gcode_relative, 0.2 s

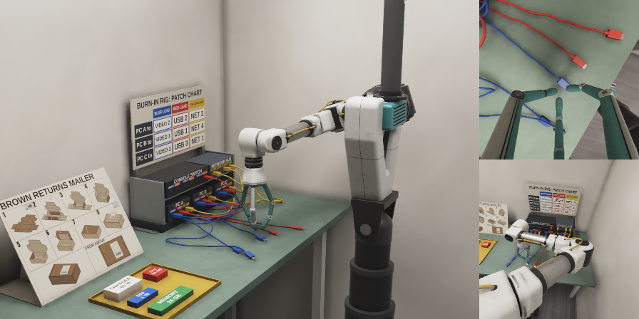R 445 -128 52, -6 2 -100, -99 16 6, 20, tips 0 -11 200, 21 12 199, -13 7 200. Base. Camera -510 1583 781, 50 -83 -25, -86 -51 0

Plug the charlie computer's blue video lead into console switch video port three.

G91 G1 X1.0 Y-5.6 Z-16.5 A0.0 B0.0 C0.0 S20.3
